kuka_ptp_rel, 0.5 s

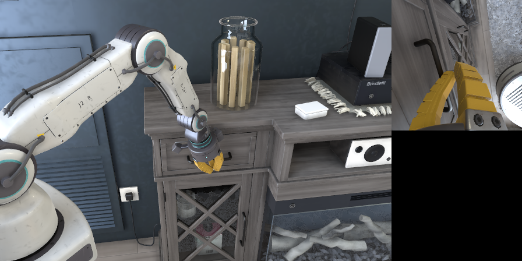R joints 6 64 90 3 40, 619 -56 46, 39 -4 -92, -66 -71 -25, 0. Torso joints 459. Camera -72 -515 694, 68 52 -52, 61 -80 -1

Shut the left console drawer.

PTP_REL {A1 2.87, A2 -2.63, A3 5.12, A4 -1.24, A5 -2.98}
GRIP(40.0)
